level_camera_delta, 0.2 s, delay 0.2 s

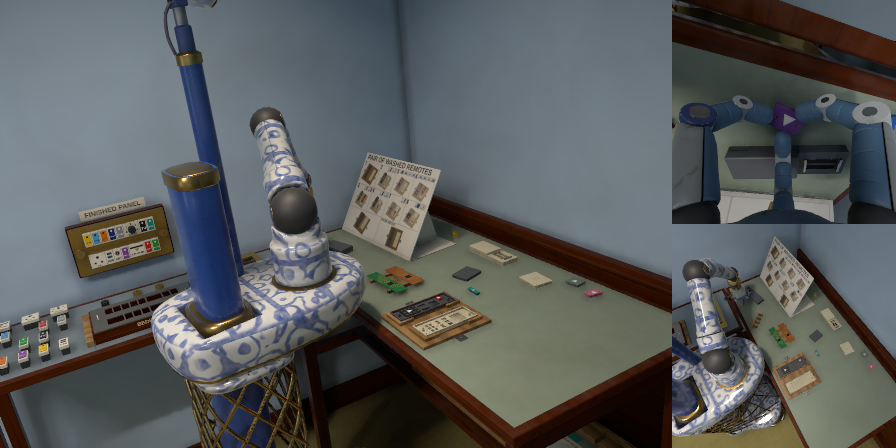R -181 738 1795, 0 100 1, -20 -1 98, 26, tips 0 -20 132, 19 10 133, -20 10 133. Base. Camera 760, -4 34 94, 99 13 0

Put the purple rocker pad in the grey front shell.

R500494500500500500485t500501499i495499498m505498498 B500500500
